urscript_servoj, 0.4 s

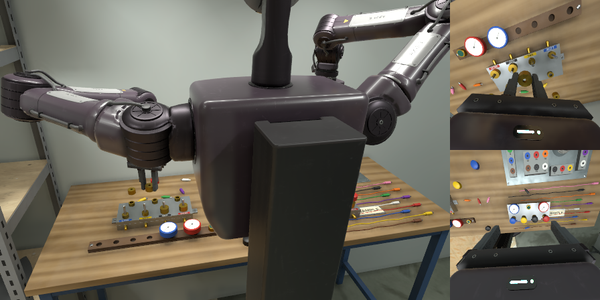R joints -13 132 26 117 -75 40 137, 405 -313 344, 0 0 -100, 0 -100 0, 110. L joints 107 60 -116 118 -76 2 123, 409 257 143, 0 0 -100, 40 92 0, 29. Torso joints 775. Base. Camera -478 201 673, 89 -19 -42, -21 -98 1
servoj([-0.2186, 2.3087, 0.4454, 2.0456, -1.3086, 0.6906, 2.3937]) # right
rq_move(0) # right
servoj([1.8659, 1.0409, -2.0267, 2.0627, -1.3232, 0.0340, 2.1514]) # left
rq_move(189) # left
set_torso([0.775])
set_base([0.000, 0.000, 0.0000])

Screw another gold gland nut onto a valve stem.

servoj([-0.2179, 2.3092, 0.4454, 2.0456, -1.3094, 0.6910, 2.3933]) # right
servoj([1.8445, 1.0654, -2.0831, 2.0013, -1.2680, 0.0018, 2.2083]) # left
rq_move(202) # left
set_base([0.000, 0.000, 0.0003])
